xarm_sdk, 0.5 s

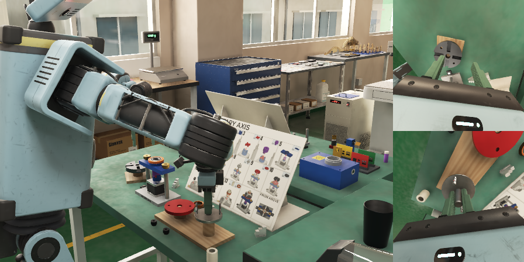R 324 -336 97, 1 0 -100, 71 70 1, 16. L 454 196 141, 0 0 -100, 88 -48 0, 64. Base. Camera -389 -1135 643, 62 73 -28, 76 -65 -2
right.set_servo_cartesian([324.1, -335.8, 97.3, 179.6, 0.7, 134.6])
right.set_gripper_position(122)
left.set_servo_cartesian([453.8, 196.1, 140.9, -180.0, -0.1, 61.3])
left.set_gripper_position(493)
base.move(0.0, 0.0, 0.0)

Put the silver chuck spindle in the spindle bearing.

right.set_servo_cartesian([323.7, -332.8, 142.9, 179.5, 0.8, 134.5])
right.set_gripper_position(0)
left.set_servo_cartesian([453.8, 196.1, 141.0, -180.0, -0.1, 61.2])
base.move(0.1, 0.1, 0.0)
